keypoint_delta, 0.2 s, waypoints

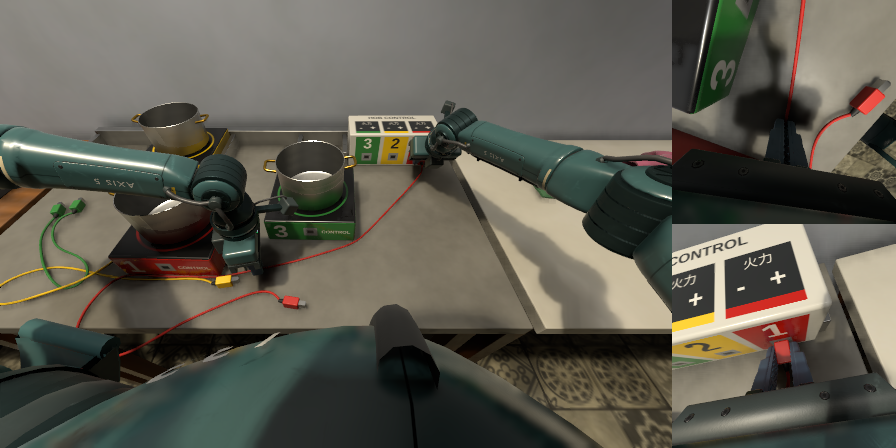R 236 409 596, 0 77 63, 100 0 0, 18. L -156 428 262, 0 100 -1, 22 -1 -98, 3. Base. Head 11 49. Camera 443, 0 75 66, 100 0 0

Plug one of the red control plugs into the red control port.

R500500499517498503481498503 L504477493499500501501500492 B500500500
